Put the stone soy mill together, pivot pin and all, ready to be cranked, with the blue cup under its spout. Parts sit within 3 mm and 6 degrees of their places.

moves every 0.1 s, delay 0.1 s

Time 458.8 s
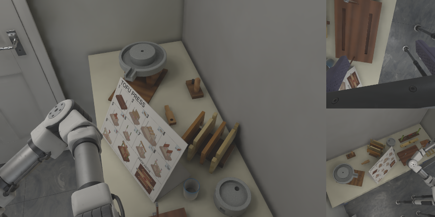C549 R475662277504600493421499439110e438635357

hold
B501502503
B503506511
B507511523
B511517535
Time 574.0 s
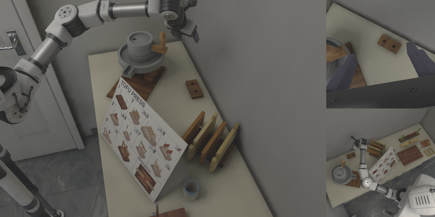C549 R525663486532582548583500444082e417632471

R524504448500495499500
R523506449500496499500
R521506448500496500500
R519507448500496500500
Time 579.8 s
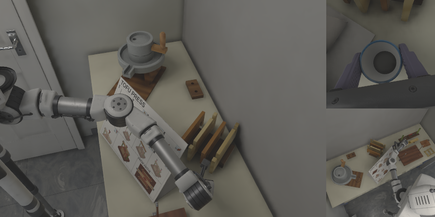C549 R528733366509580559599500486059e462669395

R525446507500506500500
R523445508500506500500
R517445513500506500500
R510447519499508500500
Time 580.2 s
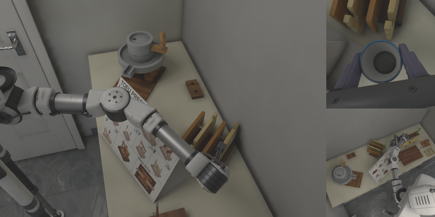C549 R538712368513580558598500478059e462658392

R501453531499509500500
R492462540499509500500
R484473547499509500500
R479480549499509501500
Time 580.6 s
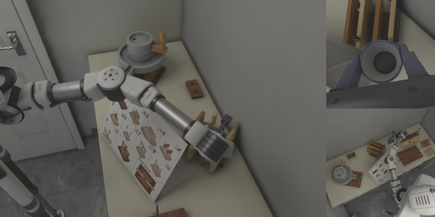C549 R540693380520581555594500467059e460646407

R476487551499509501500
R474491551499510501500
R473494551499510501500
R472495550499510501500
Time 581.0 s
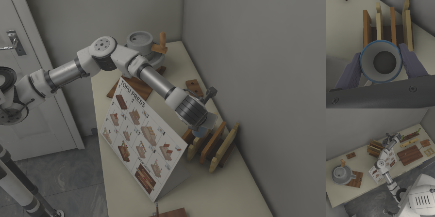C549 R530686401527582551589500454059e451638435

R471496549499510501500
R469498549499510502500
R468499549499510502500
R468499548499510501500
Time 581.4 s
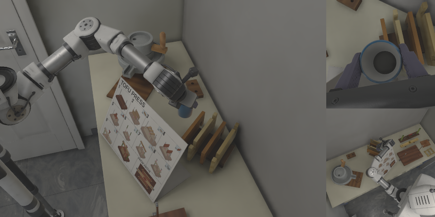C549 R519685421533583545581500441059e434635457

R467499547499510501500
R465500546499510501500
R464500545499509501500
R463501544499509501500
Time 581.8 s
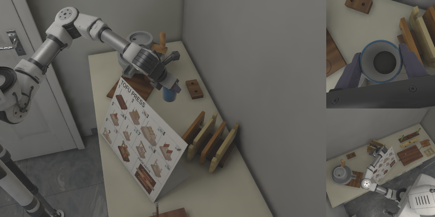C549 R505684441538584539571500430059e412636474

R461501543500508501500
R459502542500508501500
R458503540500507501500
R457504538500506500500
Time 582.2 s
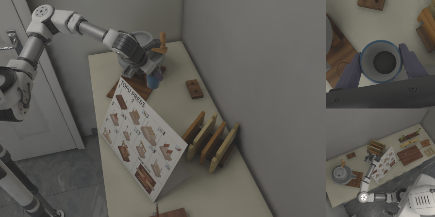C549 R489685459542585533562500422059e387639484

R455505536500505500500
R452505533500505500500
R450508530500504500500
R449511526500503500500
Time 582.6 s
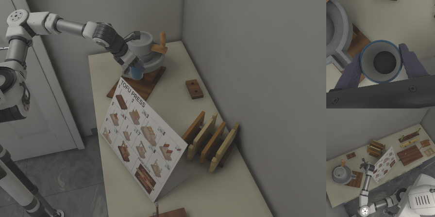C549 R471687474544585529555500417059e360646486

R449516522
R450522517501500500500
R455531510501499499500
R463540504501498499500
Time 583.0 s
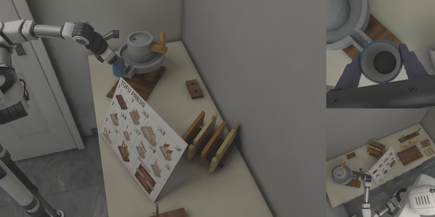C549 R450693484546584529553500415059e335654480

R478549501501497499500
R494554501501495498500
R509555503501493498500
R519553506501492498500
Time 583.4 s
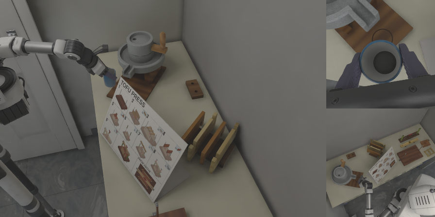C549 R440712485546583532557500418059e323667474

R524547508502492498500
R524539509502491498500
R519527507501493498500
R512516505501496499500
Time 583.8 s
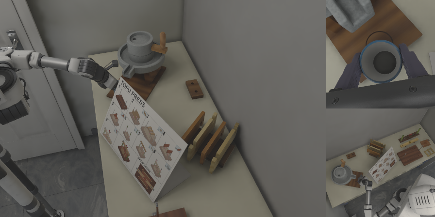C549 R449732488545580539566500425059e333682478

R505507502501498500500
hold
hold
hold
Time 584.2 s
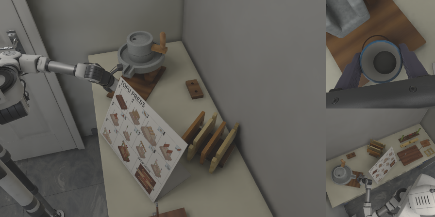C549 R452737489544580542569500428059e337686479

R502500506
R505500512
R507502518
R508503520
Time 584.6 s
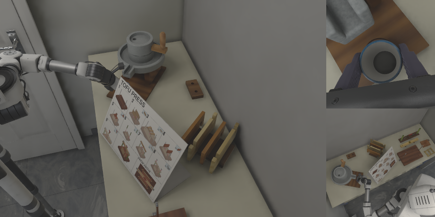C549 R453737492544580542569500427059e338686479

R506506514
R503508506
R500506501
hold
